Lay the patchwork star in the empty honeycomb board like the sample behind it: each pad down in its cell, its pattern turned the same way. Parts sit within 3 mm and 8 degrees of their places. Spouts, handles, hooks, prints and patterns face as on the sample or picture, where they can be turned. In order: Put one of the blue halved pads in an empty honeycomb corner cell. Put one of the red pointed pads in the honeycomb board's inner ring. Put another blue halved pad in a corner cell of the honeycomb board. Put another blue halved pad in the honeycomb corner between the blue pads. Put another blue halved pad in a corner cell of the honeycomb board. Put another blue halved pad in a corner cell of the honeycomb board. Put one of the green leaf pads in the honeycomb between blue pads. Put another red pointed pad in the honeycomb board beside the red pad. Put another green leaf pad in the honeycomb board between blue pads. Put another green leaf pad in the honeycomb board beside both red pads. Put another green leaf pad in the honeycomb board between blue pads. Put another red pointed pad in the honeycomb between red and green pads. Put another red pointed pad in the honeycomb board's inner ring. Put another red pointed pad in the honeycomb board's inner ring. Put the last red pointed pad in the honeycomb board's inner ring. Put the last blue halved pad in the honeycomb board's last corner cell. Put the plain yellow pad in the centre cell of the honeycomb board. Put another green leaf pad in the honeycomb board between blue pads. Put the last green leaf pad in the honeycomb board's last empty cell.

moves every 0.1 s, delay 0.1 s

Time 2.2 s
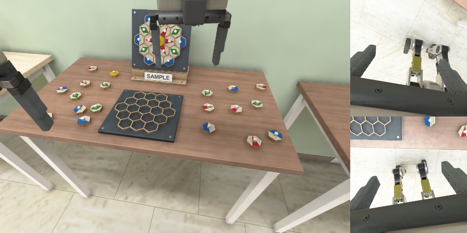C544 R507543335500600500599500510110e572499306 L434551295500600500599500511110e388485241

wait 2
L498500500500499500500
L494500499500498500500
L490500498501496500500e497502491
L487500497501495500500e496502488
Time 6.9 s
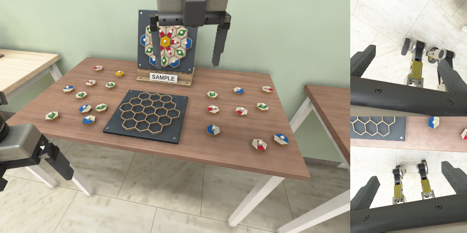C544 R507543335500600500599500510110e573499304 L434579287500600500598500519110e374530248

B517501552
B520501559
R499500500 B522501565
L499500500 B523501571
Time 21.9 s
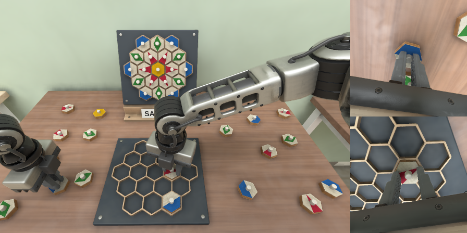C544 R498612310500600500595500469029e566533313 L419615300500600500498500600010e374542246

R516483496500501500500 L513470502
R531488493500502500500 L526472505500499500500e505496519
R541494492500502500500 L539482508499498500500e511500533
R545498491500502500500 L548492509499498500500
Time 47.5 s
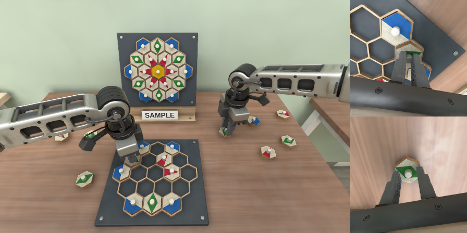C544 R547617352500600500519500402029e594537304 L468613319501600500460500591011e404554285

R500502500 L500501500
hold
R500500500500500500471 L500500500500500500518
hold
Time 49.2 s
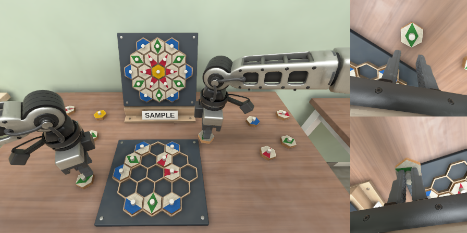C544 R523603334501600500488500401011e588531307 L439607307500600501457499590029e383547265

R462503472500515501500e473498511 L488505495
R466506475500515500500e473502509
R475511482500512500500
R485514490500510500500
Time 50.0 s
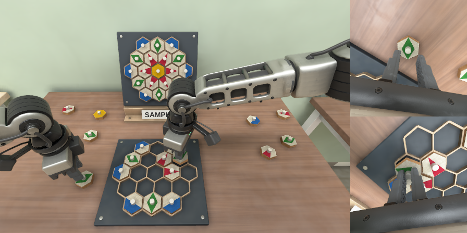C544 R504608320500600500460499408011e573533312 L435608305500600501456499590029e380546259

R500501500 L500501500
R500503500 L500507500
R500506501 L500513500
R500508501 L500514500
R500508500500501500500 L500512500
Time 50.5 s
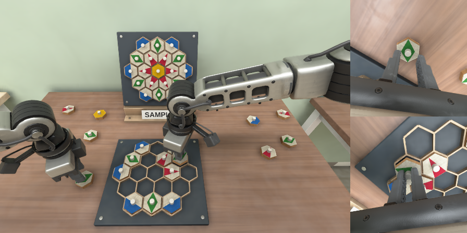C544 R504610320500600500460499408011e573534312 L435612306500600500456499590029e380547259

R500507500 L500511500
R500507500 L500510500
R500505500
hold
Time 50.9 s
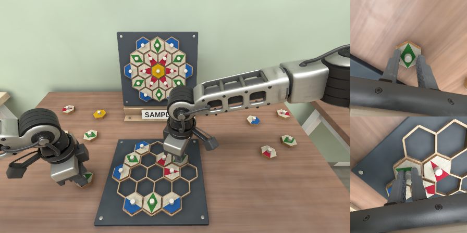C544 R504613320500600500459499409011e572536312 L435617305500600500456500590029e380549259

L500500500
R500501500500500500518 L500500500500500500471
hold
hold
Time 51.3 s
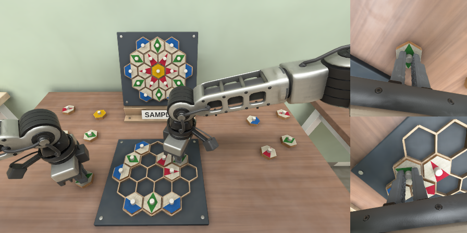C544 R504613320500600500459500409027e572536312 L435617306500600501456499590011e381549259

hold
R500499500 L500498500
R500492500 L500487500
R503484500 L503475500
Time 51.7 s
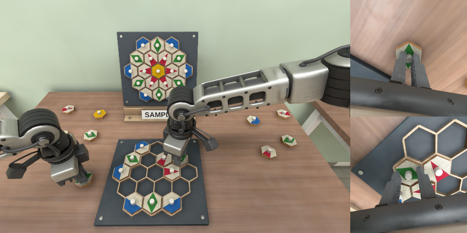C544 R504613320500600500459500409029e572536312 L435616305500600500456500590010e380549259

R519483501500502500500 L515470497500501500500
R537486502500505500500 L528472494499503500500
R548490503500507500500 L542482492499504500500e515499528
R552493503500508500500 L550493489500504500500e524506534
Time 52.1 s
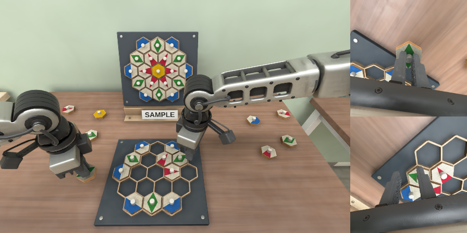C544 R515606321499600500455500411029e581532310 L443604304500600500459500591010e382546263

R553495503500508499500 L550501489500504500500e529512534
R553494503500508499500 L547506490500505499500
R552492503499509500500e539494469 L534512493500504500500
R552491503499509500500e536493467 L520515496500503500500
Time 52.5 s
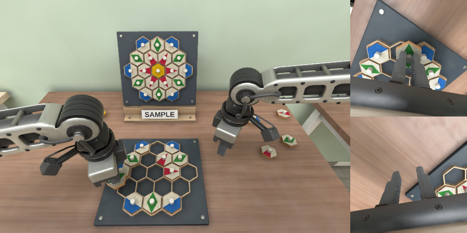C544 R539603323500600500444500417029e601529299 L464604299500600500466500594010e394550278

R549491503500508499500 L509510497
R546491502500508499500 L502503499
R537493502500507500500
R526495502500506500500
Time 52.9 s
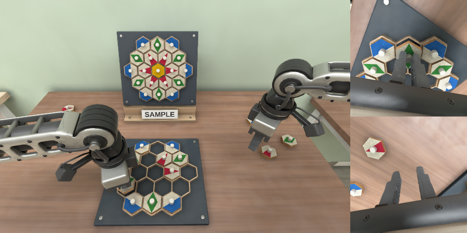C544 R560599324500600500433500425029e616527284 L468608299500600500467500594010e398553281

R514497501
hold
hold
hold
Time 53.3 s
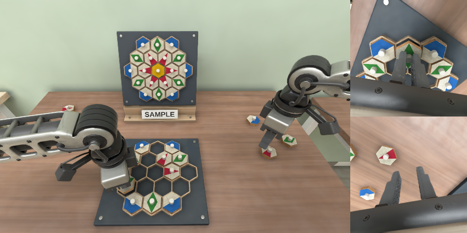C544 R565598324500600500431500428029e619528279 L468608299500600500467500594010e398553280

hold
L500503500
L501506500
L501508500
L500508500
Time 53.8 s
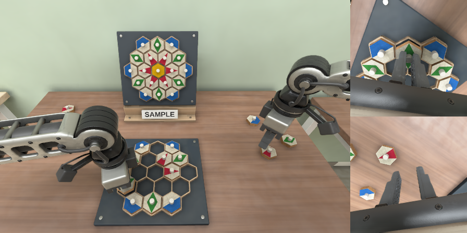C544 R565598324500600500431500428029e619528279 L468609299500600500467500594010e398554280

L500508499
L500508499500500500519
hold
L500501500
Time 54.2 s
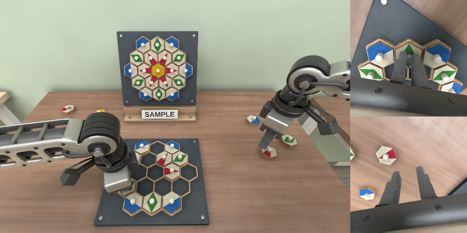C544 R565598324500600500431500428029e619528279 L468613298500600500467500594022e398555280

hold
L500499500
L500491500
L497483502500499500500
L483483509500495500500
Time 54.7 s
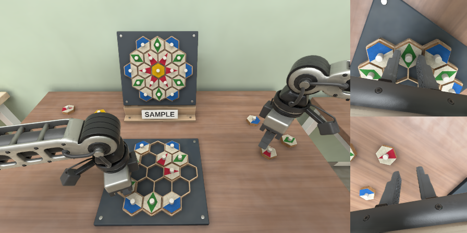C544 R565598324500600500431500428029e619528279 L468611298500600500467500594029e398555280

L468488516500490500500
L457493522500486500500
L453497524500485500500
L453498524500484500500
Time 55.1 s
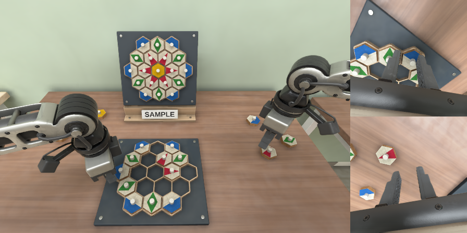C544 R565598324500600500431500428029e619528279 L456606305500600500454500589029e390550274

L453497524500484500500
L453497524500484500500
L452497524500484500500
L452496524500484501500
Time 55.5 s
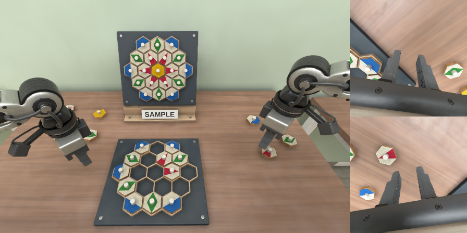C544 R565598324500600500431500428029e619528279 L434604315500600500434500575029e383546265

L453495524501484501500
L453496523501485500500e497493497
L453496524500485500500e499493500
L453495524500484500500
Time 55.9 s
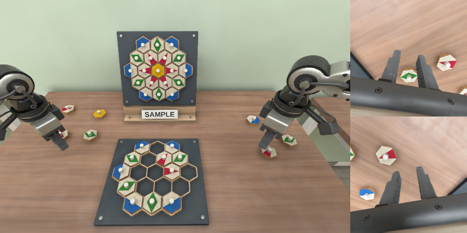C544 R565598324500600500431500428029e619528279 L413603326500600500418500557029e380543261

L453495524500484501500
L453494524500484501500
L454494524501484501500
L456495523501484501500
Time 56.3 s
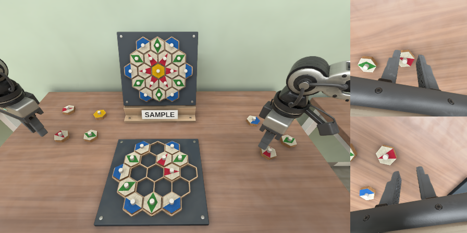C544 R565598324500600500431500428029e619528279 L392601336500600500406500535029e382542265

L459495521500485500500
L467495518500487500500
L477497513500490501500
L488498507500494501500
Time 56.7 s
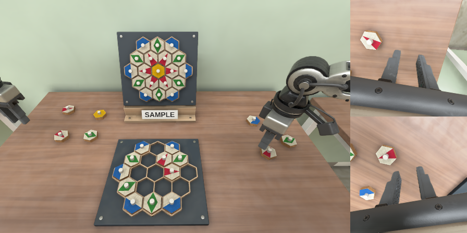C544 R565598324500600500431500428029e619528279 L374599345501600500401501512029e389541275

hold
hold
hold
B501500499
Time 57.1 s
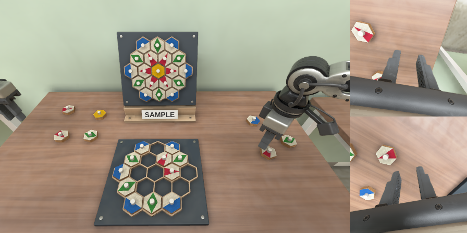C544 R565598324500600500431500428029e619528279 L370598347500600500400500507029e391540278

B508500489
B521499472
R501501501 L502501503 B532499458
B535499455
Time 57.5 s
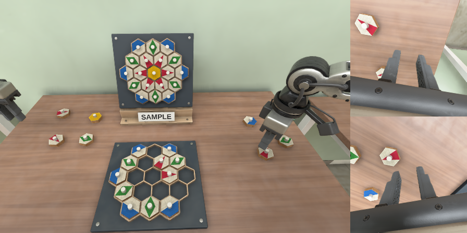C544 R565598325500600500431500428029e619528280 L370598347500600500400500507029e391540279

B528499463
B515499480
hold
R499499499 L498499497501500500500
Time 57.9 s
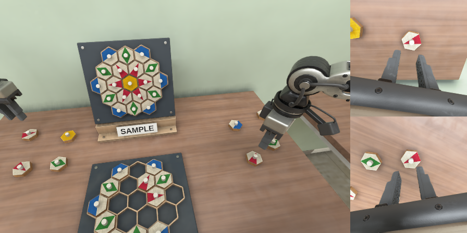C544 R565598324500600500431499428029e619528279 L371598347500600499400500507029e391540278

hold
hold
hold
hold
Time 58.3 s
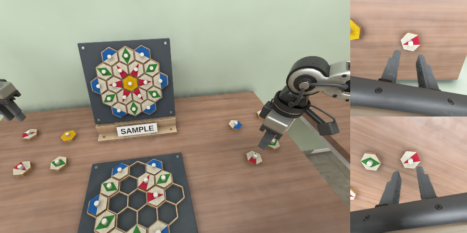C544 R565598324500600500431500428029e619528279 L370598347500600500400500507029e391540277

hold
R499509500
R498519500
R497526500
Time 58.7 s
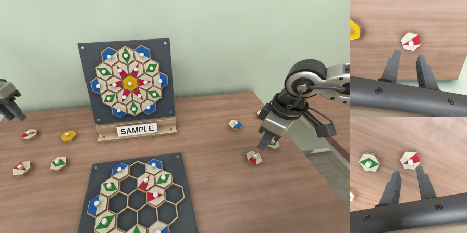C544 R565601324500600500431500428029e619528280 L370598347500600500400500507029e391540277

R497529499
R498525499
R498519500
R498515500
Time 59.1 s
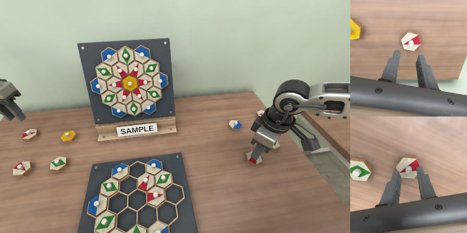C544 R563612324500600500431500428029e617532282 L370598347500600500400500507029e391540277

R500513500
R500508500
R500502500
hold
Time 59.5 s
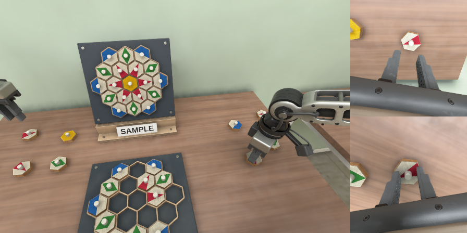C544 R563617324500600500431500428029e616534284 L370598347500600500400500507029e391540277

R500500500500500500471
hold
hold
hold
R500497500
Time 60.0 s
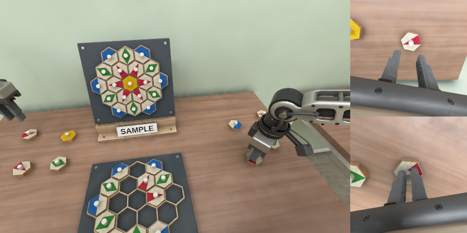C544 R563617324500600500431500428011e616534284 L371598347500600500400500507029e391540277

R500487500
R498475500500499500500
R488470497500495500500
R475472494500490500500e493488510 Le500500500
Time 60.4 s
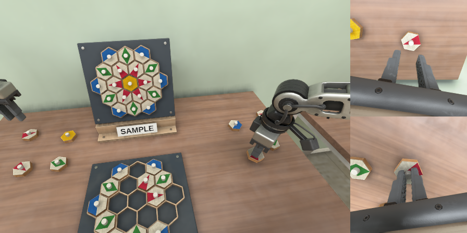C544 R562609324500600500432500427011e617532283 L370598347500600500400500507029e391540277

R463482491500486500500e483490521
R455492489500484500500
R451498488499483500500
R451500488499483500500
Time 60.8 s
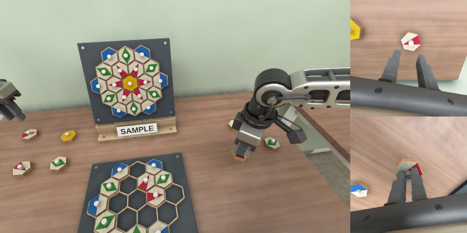C544 R545602319500600500450500414011e611528290 L370598347500600500400500507029e391540277

R451501488500483501500
R451500488500483501500
R451499488500483500500e458500526
R451500488500483500500e455499522
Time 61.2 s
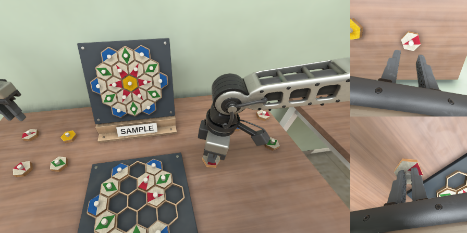C544 R523603314500600499474500403011e595530303 L370598347500600500400500507029e391540277

R451501489500483501500e454501519
R452500489500483501500e454503515
R452499488500483501500e453502512
R451500488500483500500
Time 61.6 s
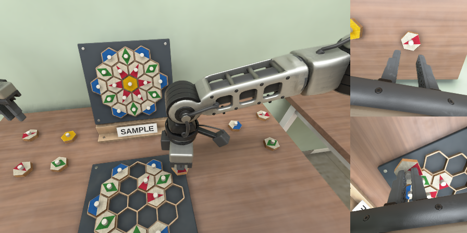C544 R501603308500600499500499400011e574530312 L370598347500600500400500507029e391540277

R451500488500483500500
R452501488500483501500
R454503489500483501500
R459506490500484501500
